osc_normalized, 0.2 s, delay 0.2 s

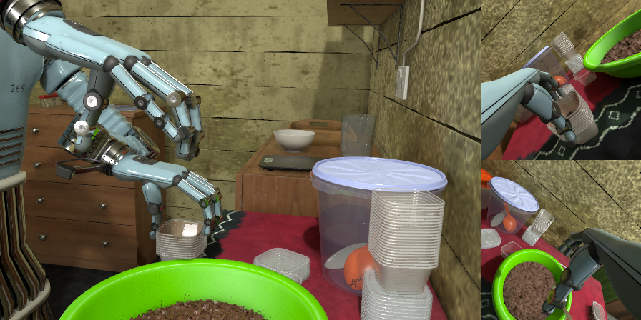R 546 -281 264, 0 0 -100, 100 0 0, 108, tips 16 23 126, 25 155 127, 7 155 127, -11 156 122, -28 156 103. L 529 -68 78, 21 0 -98, -98 4 -21, 84, tips 16 -34 127, 25 -134 127, 6 -134 127, -11 -129 122, -27 -132 106. Camera 762 -741 350, -19 96 -21, 98 20 2

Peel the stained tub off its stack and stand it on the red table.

[0.000, 0.000, 0.000, 0.000, 0.000, 0.000, -1.00, 0.000, 0.000, 0.000, 0.000, 0.000, 0.000, 0.000, 0.000, 0.000, 0.000, 0.000, 0.000, 0.000, 0.000, 0.000, -0.001, 0.004, 0.038, 0.000, 0.000, 0.000, -0.51, 0.000, 0.000, 0.000, 0.000, 0.000, 0.000, 0.000, 0.000, 0.000, 0.000, 0.000, 0.000, 0.000, 0.000, 0.000]
